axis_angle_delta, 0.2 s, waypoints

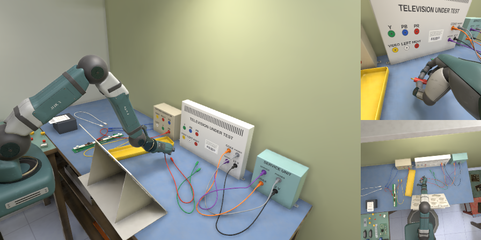R 671 -30 48, 44 44 -78, 70 -72 -1, 0, tips 18 35 106, 20 55 108, 7 44 63. Base. Camera 14 -795 720, 63 64 -43, 73 -68 5

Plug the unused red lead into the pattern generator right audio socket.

position: 0.1 1.1 4.5; rotation: -0.95 0.22 0.22 0.8; gripper: 0.0; thumb: 0.1 1.1 -0.5; index: 0.1 -1.1 -0.7; middle: 0.0 0.0 0.0
base: 0.0 0.0 0.0
